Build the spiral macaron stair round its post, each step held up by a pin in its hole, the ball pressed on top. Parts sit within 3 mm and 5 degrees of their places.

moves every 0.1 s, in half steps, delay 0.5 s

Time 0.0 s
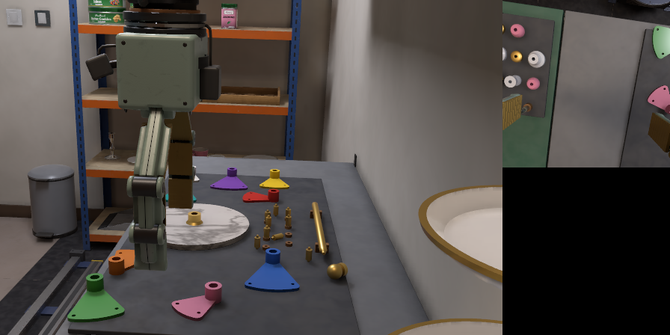C516 R479569407500600500504500600176e401405447

hold
B500502500
B500508500
B500517500
B500526500
B500535500
B500542501
B500549501
B500554501
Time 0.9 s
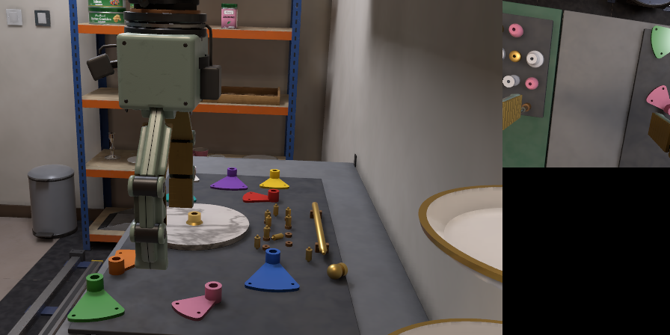C516 R479569409500600500504500600176e401405449

B500559500
B500564500
B501567500
B501569501
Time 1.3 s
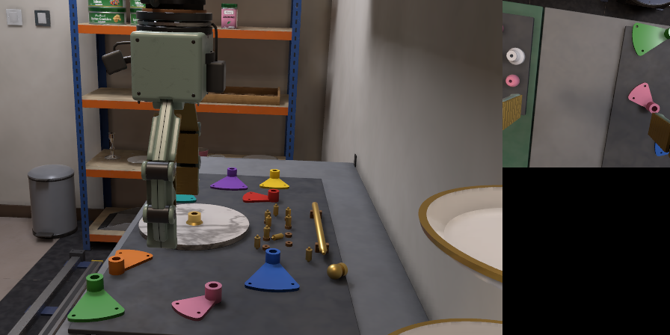C516 R480569425500600500503500600176e401405462

B500569501
B500569501
B500568500
B500565500
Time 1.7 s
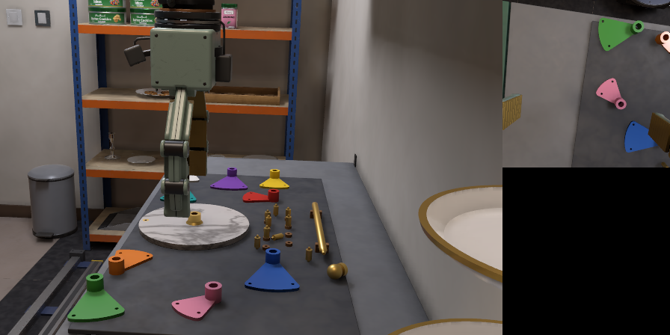C516 R481569450500600500503500600176e402405486

B501561501
B501556501
B500552500
B500545500
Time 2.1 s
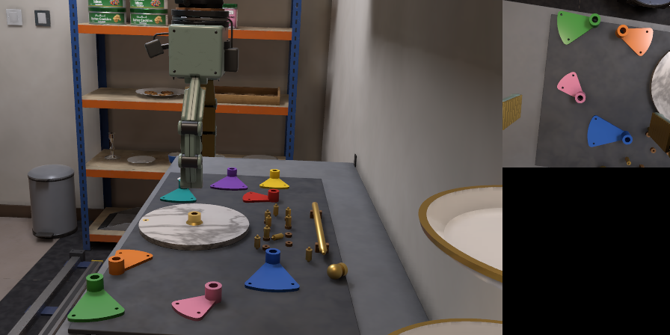C516 R482569479500600500503500600176e403405515

B500538500
B500530501
B500522500
B500513500
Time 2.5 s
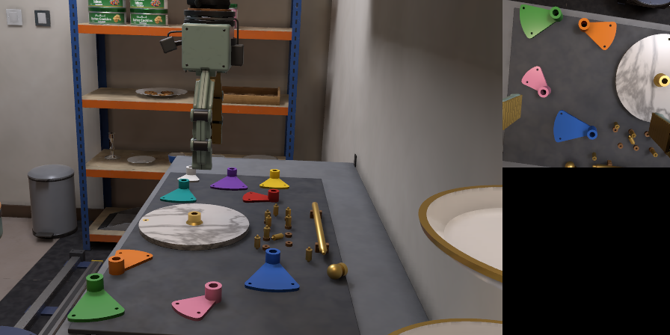C516 R483569505500600500503500600176e405405541

hold
hold
hold
hold
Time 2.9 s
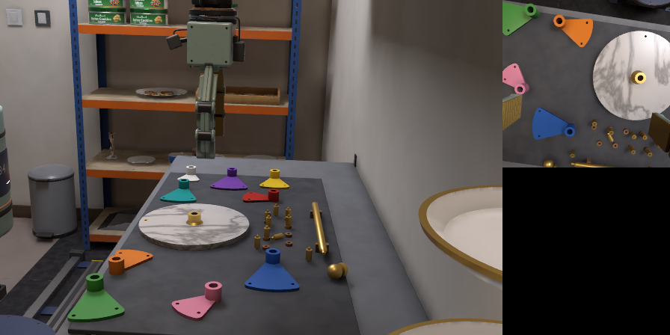C516 R484568520500600500503500600176e405405558

hold
hold
R500502500
R500510500e500510500
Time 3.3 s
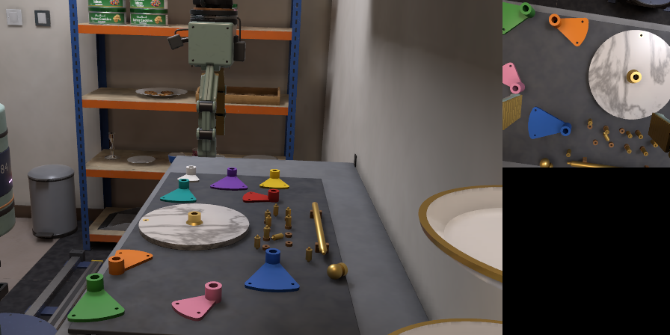C516 R484569521500600500503500600176e405405561

R500522500e500522500
R500536500e500536500
R500548500e502544500
R500554500e504548498
R500550500e502546498
R500542500e500542500
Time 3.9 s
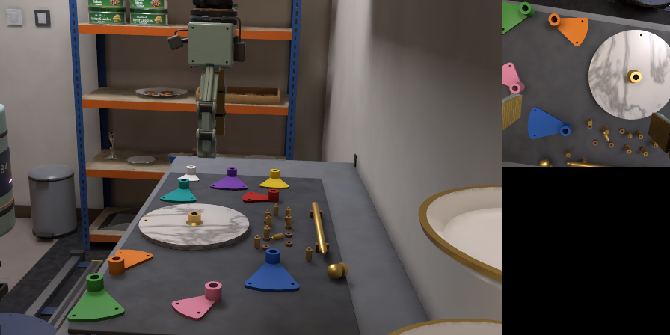C516 R484569522500600500503500600176e405406561

R500540500e500542500
R500542500e500542500
R500542500e500542500
R500542500e500542500
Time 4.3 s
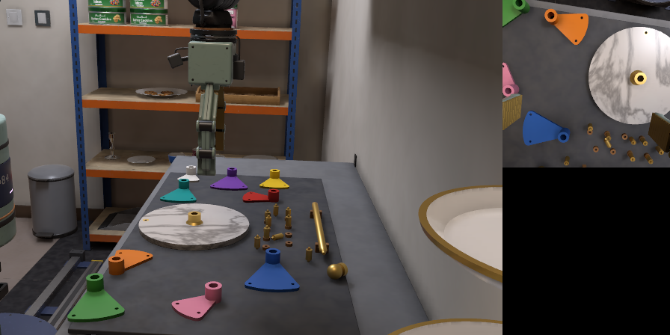C516 R484579522500600500503500600176e406415561

R500540500e498540500
R500540500e498542500
R500542500e500544500
R502542500e500544500
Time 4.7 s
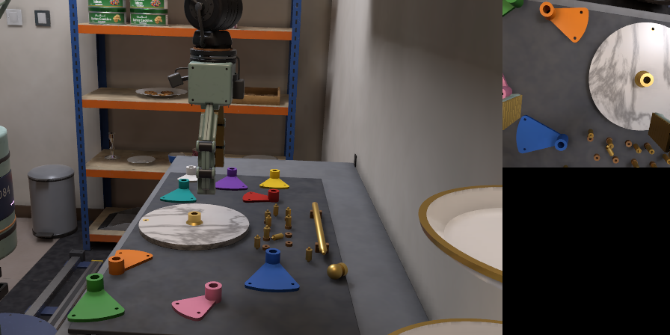C516 R484588522500600500503500600176e406423561

R500536500e496540502
R500522500e494530504
hold
hold
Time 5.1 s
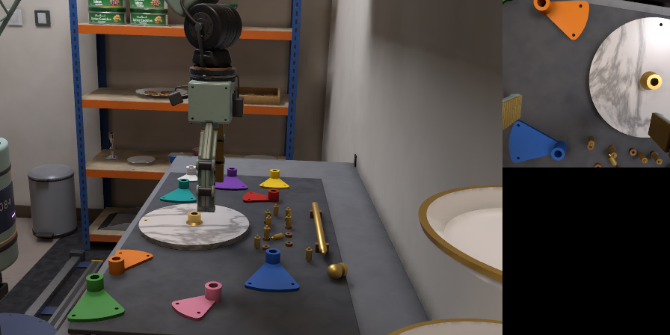C516 R483596522500600500503500600176e406432561

hold
hold
hold
R516500506508512500492
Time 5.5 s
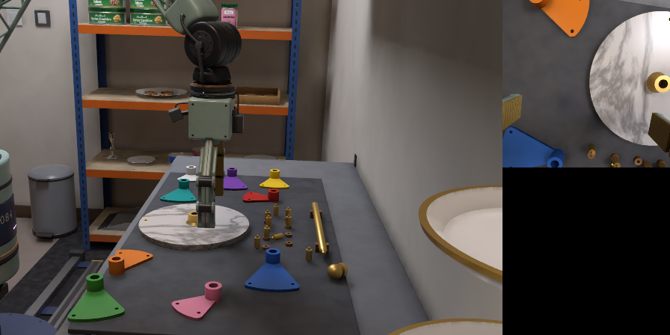C516 R484604522500600500503500600176e405440561

R536500510516528500478
R554502514524542504500
R564502518530548506464
R570504520534552506500
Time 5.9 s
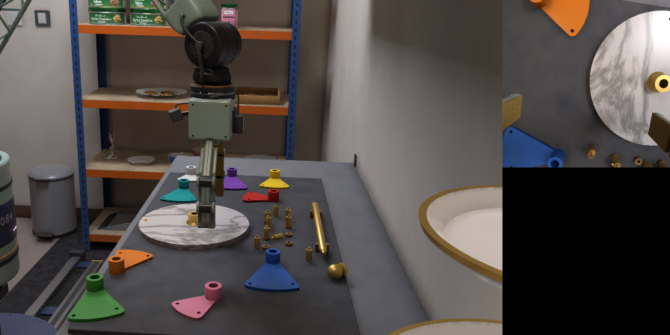C516 R484604522500600500503500600176e405441561

R568502520534554508475
R566502518534554510500
R568502520532554512483
R566502518532552514500
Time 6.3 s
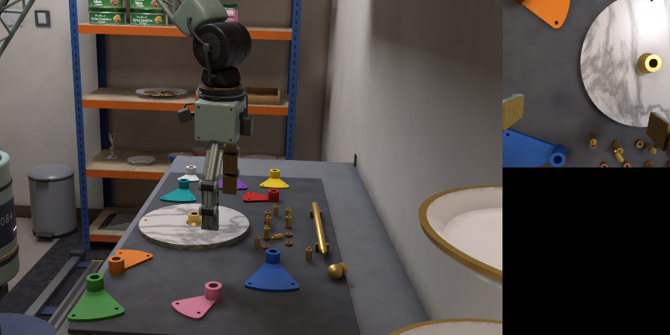C516 R490603523500600509520491598166e409445558

R566500520532552518482
R566502518534550520500
R566502518534550522482
R566502518536548524500
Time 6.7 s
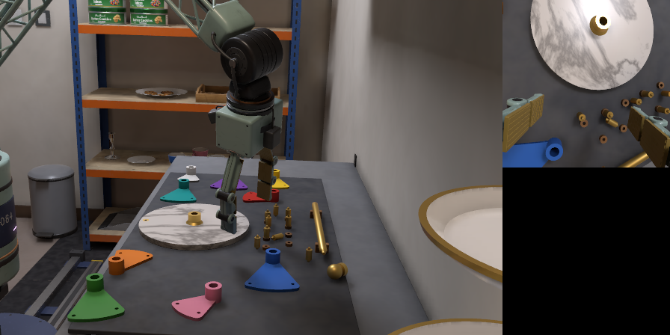C516 R504603527500595531556474579127e418458549

R568500520538544526480
R572502519538540530500
R572502519540534530485
R564504520536526524500
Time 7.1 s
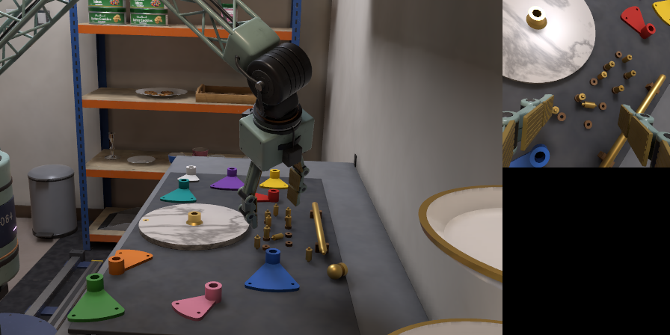C516 R517603531502587549584472547100e426473542

R550504514530518518496
R534500512522512512500
R520502506516508506500
R510500504
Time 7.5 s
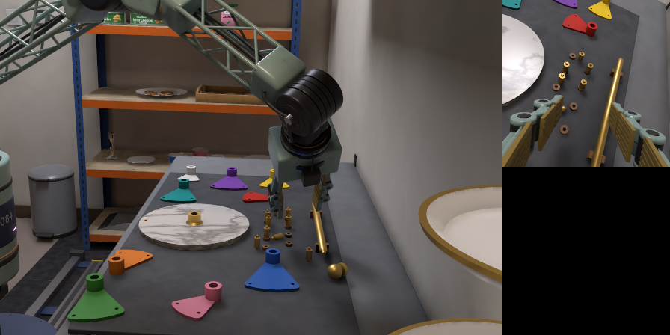C516 R531603535503574567598484513072e435494534

hold
hold
hold
R500502500502500500500
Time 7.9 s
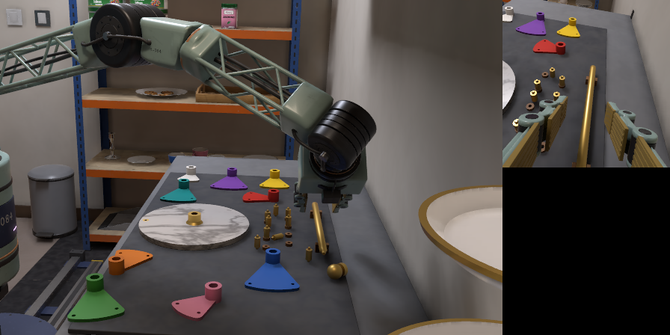C516 R542603538502561579600499498060e443518530

hold
R500508504500500500491
R500522514
R500540524500500500480
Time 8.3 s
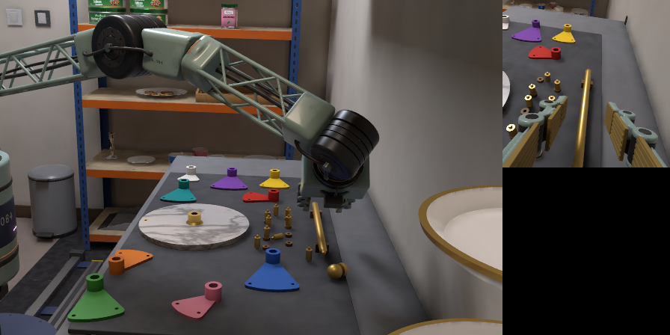C516 R543603539503558581600500496060e444522528

R500552528
R500546526500500500496
R500540522
R500532518
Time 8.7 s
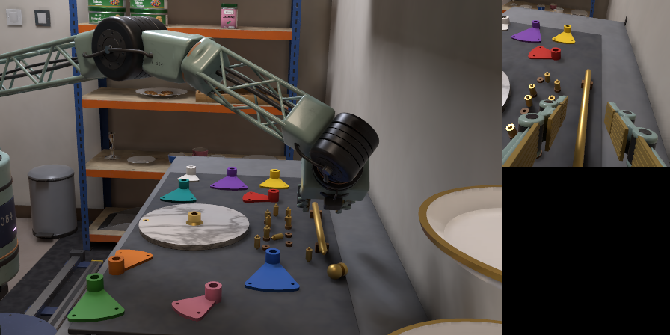C516 R543604539503558582600500496060e444522528

R500530516
R500522512
R500514506
hold
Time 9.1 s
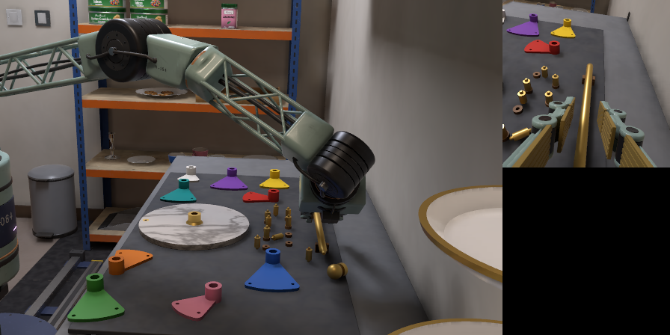C516 R543613544503557582600500496036e445524530

R500500498500500500464
hold
hold
hold
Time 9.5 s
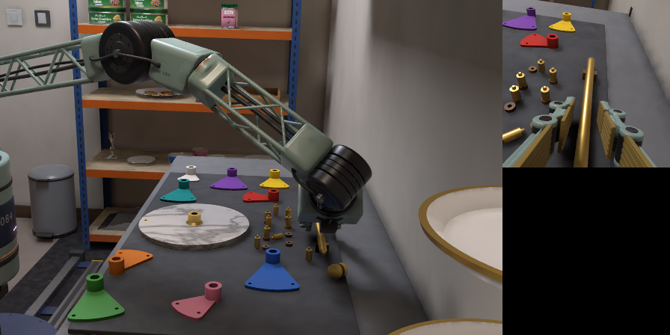C516 R543619547503557582600500496036e446525532

hold
hold
hold
hold
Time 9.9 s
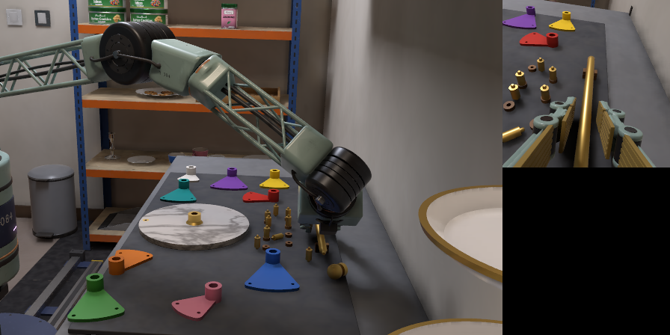C516 R543619547503557582600500496029e446525532

R500478500
R500454500498500500500
R492436500494502500500
R486438502488506500500
R476448504482510502500
R470458502476512504500
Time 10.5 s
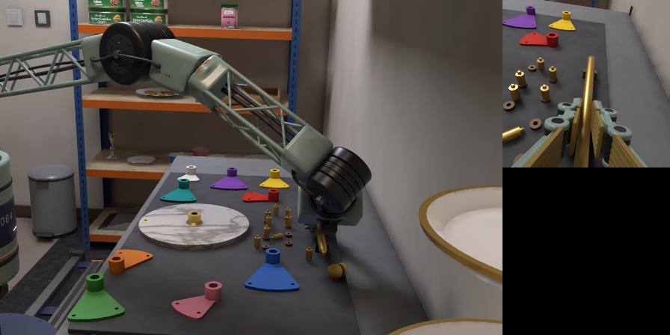C516 R543619547503557582600500496015e446525532

R466464502474512504500
R464464504470514504500
R460462504468514506500
R458458504466516508500
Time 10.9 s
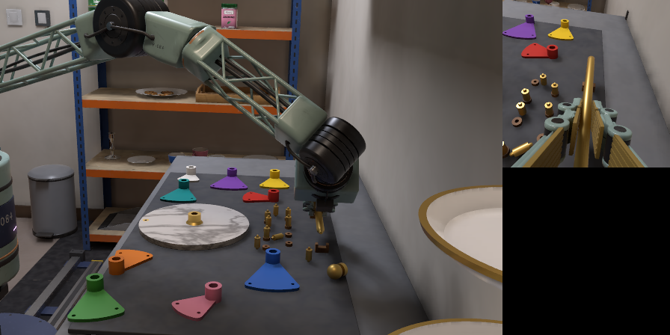C516 R542608548506561579600499493015e443512534

R454456504464518512500
R450452506462520514500
R446448506460520514500
R444448506458522518500
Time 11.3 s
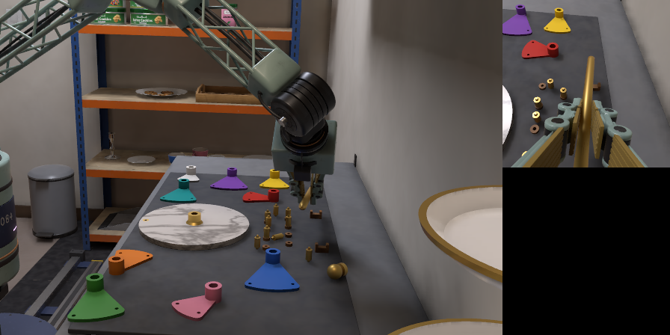C516 R534601549513573567598499481015e434485541

R442446508458524522500
R440446508458524524500
R438446506460524526500
R438452506460526526500
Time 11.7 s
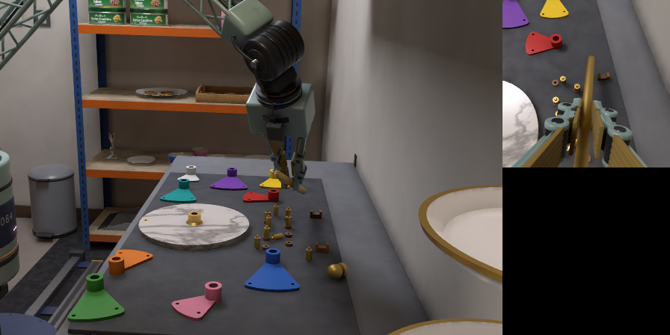C516 R524592550517588545594499467015e421459554

R436460508462526528500
R432468510462526532500
R430476508464526534500
R426486509466526534500
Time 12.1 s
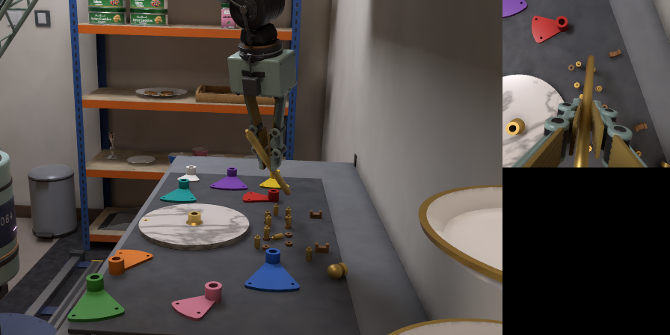C516 R512581551510598516587499451015e409440571

R422492509468528536500
R420496509468528538500
R426502509472526538500
R438508506478522532500
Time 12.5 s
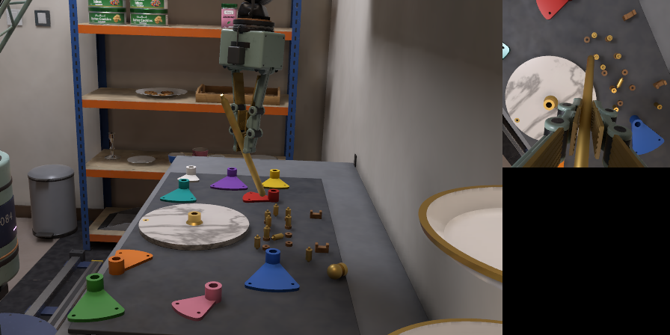C516 R498573553493599490577499436015e403432585

R458512506484516524500
R478518502492508514500
R494516500498504508500
hold
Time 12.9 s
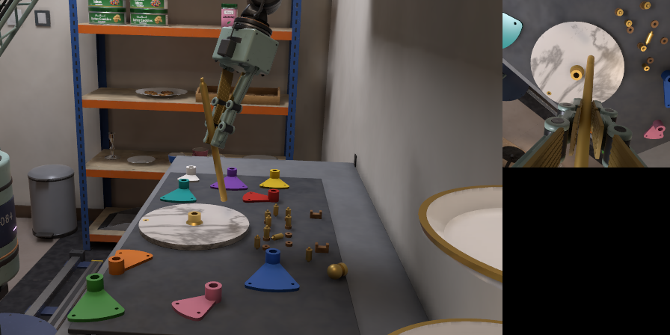C516 R481572555468590472563499423015e407434593

hold
hold
hold
R498508500498498500500
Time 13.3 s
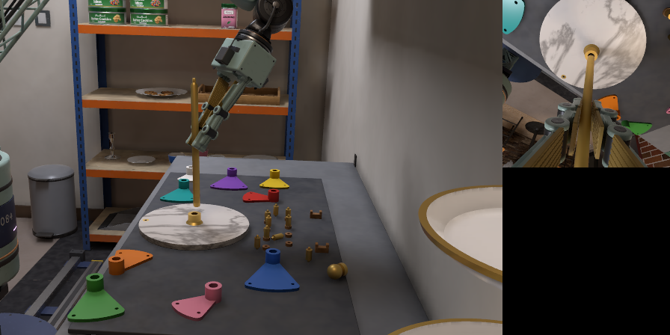C516 R474574556453582468556500417015e414440596

R498516500496498502500
hold
R500504500498500500500
hold
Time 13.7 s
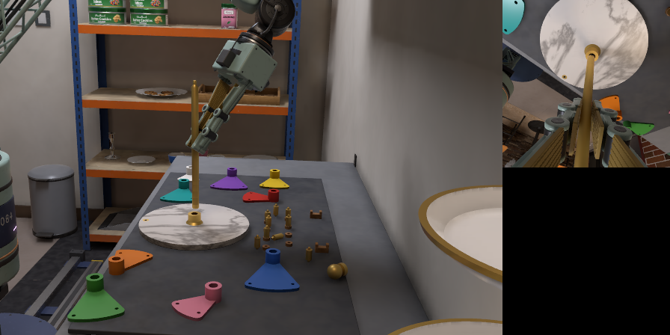C516 R474575556452582469556500417015e416441595

hold
R500504502
R500506502
R500510500
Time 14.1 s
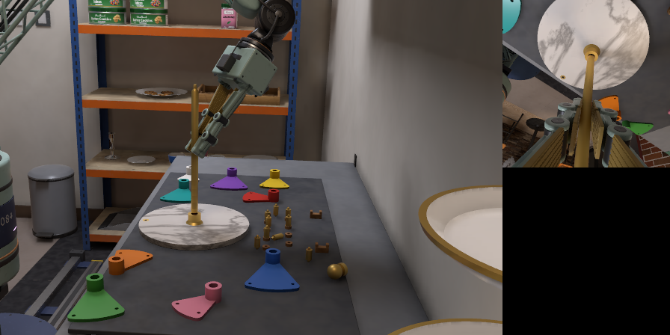C516 R473577556452581466556499417015e417442596

R500510500
hold
hold
hold
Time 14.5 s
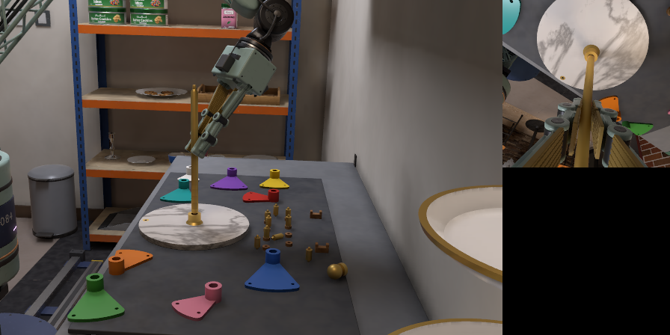C516 R473578556453581466556499417015e417442596

R500512500
R500526500
R500532498
R500526500
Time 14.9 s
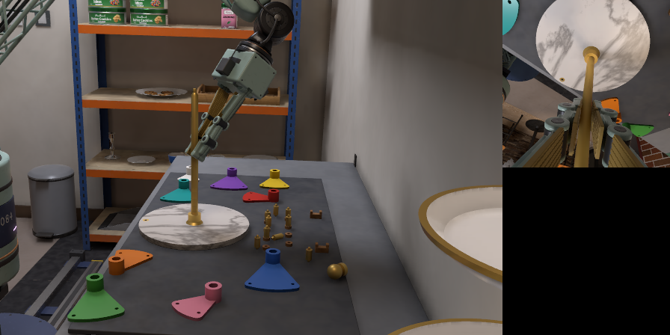C516 R473579556452581466556499417015e418443596

R500518500
R502514500
R502508500
hold
hold
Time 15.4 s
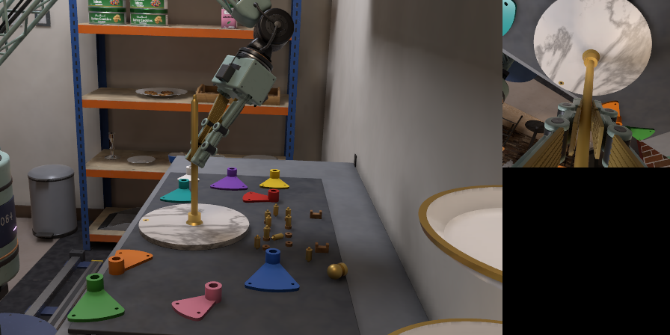C516 R473584556452581466556499417015e420444596

R500502500502500500521
hold
hold
hold
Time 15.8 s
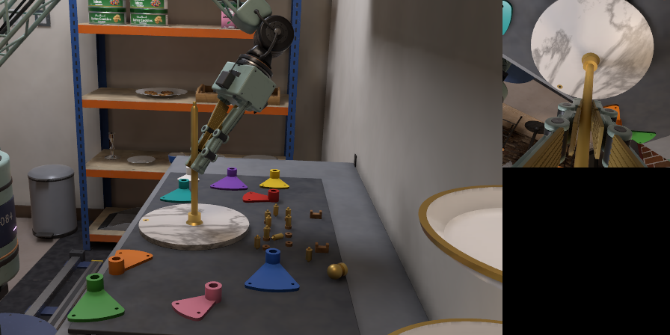C516 R473587556452581466556499417015e421446596

hold
hold
hold
hold
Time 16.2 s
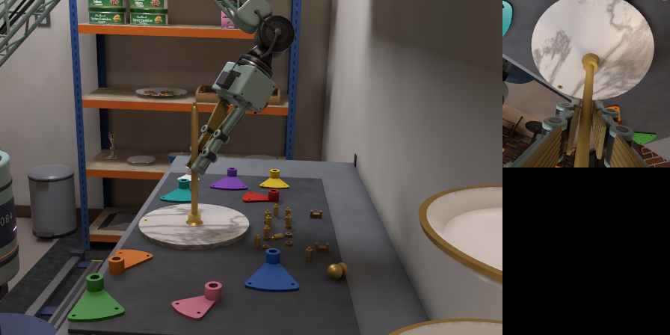C516 R473587556452581467556500417025e421446595

hold
hold
hold
hold
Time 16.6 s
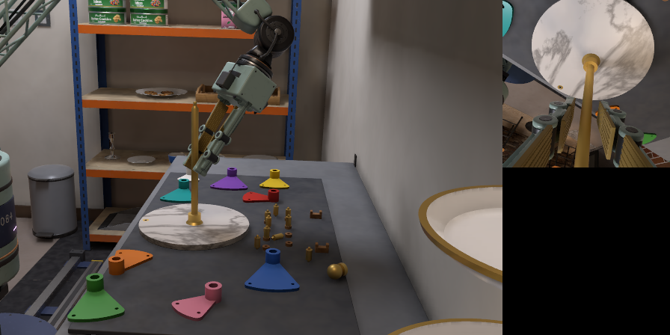C516 R473587556452581467556500417036e421446595

hold
R514486510
R530472520
R542466528
R546474524504496498500
R554500514516484494500
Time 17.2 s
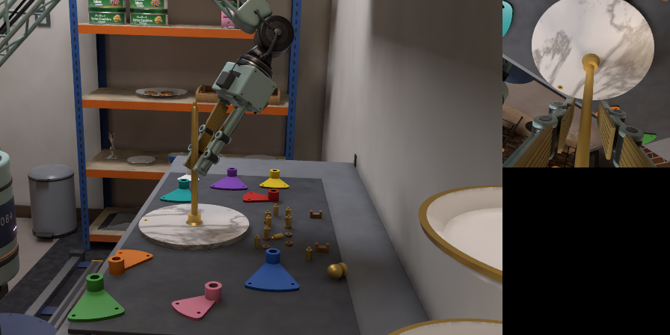C516 R473587556452581467556500417036e421446595

R562528504528474488497
R568552496536464484500
R568560492540456480497
R566560490538452476500
